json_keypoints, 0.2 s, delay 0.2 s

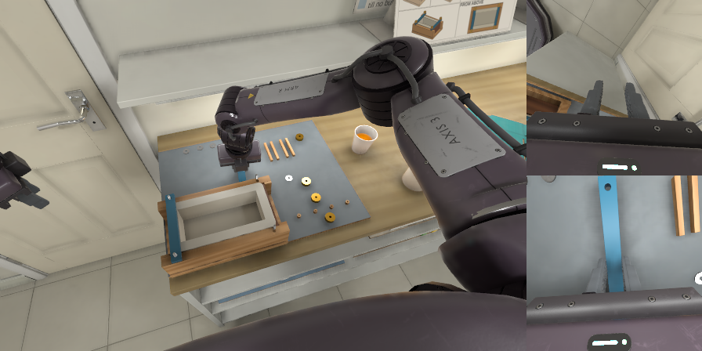R 605 -86 44, 25 -3 -97, -12 -99 0, 21. L 528 360 200, 17 0 -99, 85 51 14, 32. Base. Head -16 54. Camera 128 -18 660, 56 -16 -81, -28 -96 0
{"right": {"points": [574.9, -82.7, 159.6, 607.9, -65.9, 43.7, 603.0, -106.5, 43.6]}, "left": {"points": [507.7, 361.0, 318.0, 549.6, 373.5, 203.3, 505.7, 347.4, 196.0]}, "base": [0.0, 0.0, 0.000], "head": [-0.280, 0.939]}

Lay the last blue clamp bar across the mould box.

{"right": {"points": [574.7, -82.2, 180.8, 606.6, -75.7, 64.9, 604.2, -95.5, 64.9]}, "left": {"points": [507.5, 361.0, 318.1, 549.4, 373.7, 203.4, 505.6, 347.5, 196.1]}}
